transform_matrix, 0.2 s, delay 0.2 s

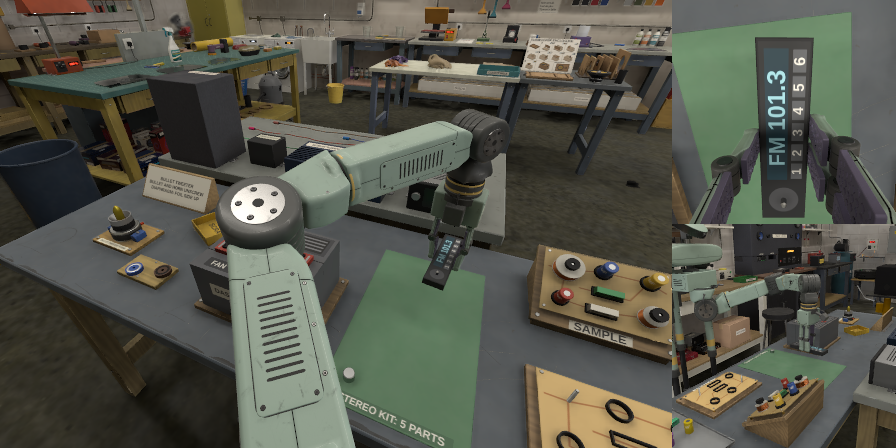R 776 -27 127, 1 0 -100, -21 -98 0, 40. Base. Camera 239 28 545, 78 26 -58, 32 -95 0
matrix: 0.978 -0.207 0.007 0.776 -0.207 -0.978 -0.001 -0.027 0.007 0.000 -1.000 0.127; gripper: 0.040
base: 0.000 0.000 0.000

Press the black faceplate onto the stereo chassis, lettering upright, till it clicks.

matrix: 0.865 -0.501 0.002 0.752 -0.501 -0.865 0.000 0.038 0.002 -0.001 -1.000 0.159; gripper: 0.030
